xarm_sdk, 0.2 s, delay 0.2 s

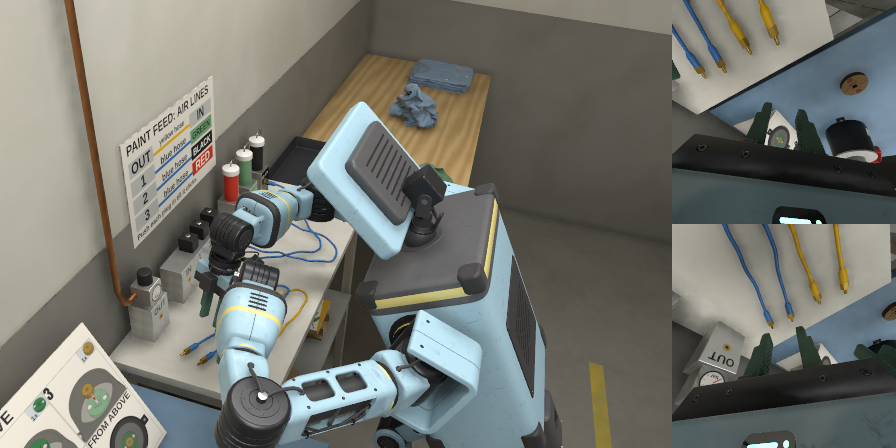R 527 147 109, 13 28 -95, -91 41 0, 34. L 434 264 111, 21 24 -95, -73 68 1, 34. Base. Camera 58 1021 1059, 19 -80 -57, -95 -29 8
right.set_servo_cartesian([526.9, 146.7, 108.5, -179.9, 17.8, -114.1])
right.set_gripper_position(261)
left.set_servo_cartesian([434.4, 264.3, 110.9, 179.2, 18.7, -132.9])
left.set_gripper_position(264)
base.move(0.0, 0.0, 0.0)

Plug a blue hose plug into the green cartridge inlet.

right.set_servo_cartesian([567.7, 149.6, 70.9, -179.8, 17.9, -113.6])
left.set_servo_cartesian([472.8, 264.2, 95.4, 179.2, 18.6, -132.9])
